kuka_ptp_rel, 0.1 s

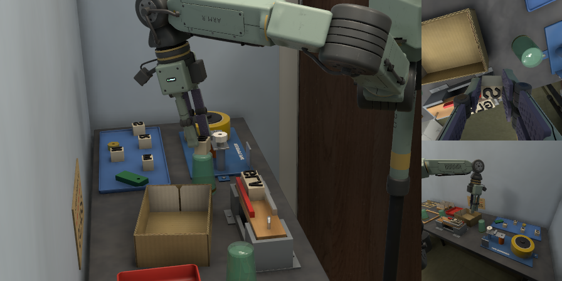R joints -59 117 80 106 57 103 -21, 629 25 159, -18 11 -98, -50 -87 -1, 29. Torso joints 587. Base. Camera 881 1225 649, -21 -90 -38, -97 24 -4

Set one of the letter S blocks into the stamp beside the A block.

PTP_REL {A1 -2.59, A2 0.40, A3 -0.08, A4 0.61, A5 -1.42, A6 -1.05, A7 -6.07}
GRIP(19.3)
